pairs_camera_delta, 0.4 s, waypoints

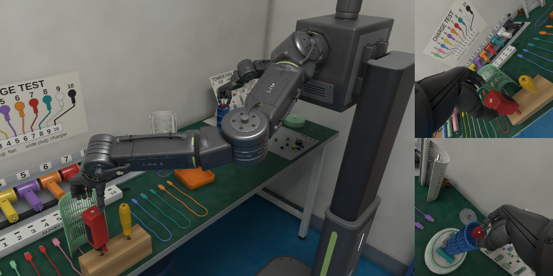R 76 -154 1456, -3 88 48, -74 -35 58, 9, tips 11 24 104, 16 54 106, 6 38 53, -9 36 47, -18 35 43. L -283 157 803, -8 91 42, 67 36 -65, 61, tips 13 -3 104, 18 -76 105, 4 -76 106, -10 -76 102, -23 -75 92. Base. Camera 1582, 2 -88 -48

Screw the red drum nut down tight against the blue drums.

R: position x=-1 y=+0 z=+0 rotation rx=+0.3 ry=+5.8 rz=+3.1 grip=-9 thumb thumb_x=+8 thumb_y=+35 thumb_z=-18 index index_x=+3 index_y=-33 index_z=-18 middle middle_x=+0 middle_y=+0 middle_z=+0 ring ring_x=+0 ring_y=+0 ring_z=+0 little little_x=+0 little_y=+0 little_z=+0 | L: position x=+0 y=+0 z=+0 thumb thumb_x=+1 thumb_y=+0 thumb_z=+0 index index_x=+1 index_y=+0 index_z=+0 middle middle_x=+0 middle_y=-1 middle_z=+0 ring ring_x=+0 ring_y=+0 ring_z=+0 little little_x=+0 little_y=-2 little_z=-1 | base forward=+0 left=+0 turn_left=+0.0
